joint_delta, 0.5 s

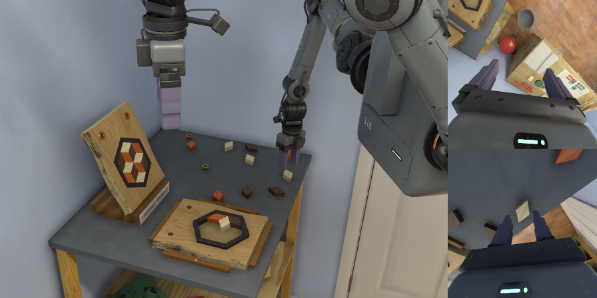R joints 21 105 -99 106 -12 -2 -31, 74 -601 910, 0 0 -100, -88 -48 0, 44. L joints 147 -5 -140 64 -78 73 140, 530 72 1472, 0 0 -100, 0 100 0, 94. Torso joints 742. Base. Camera 586 842 1839, -17 -85 -50, -98 18 2

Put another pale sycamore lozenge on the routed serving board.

R497477494480510498503500 B500500500
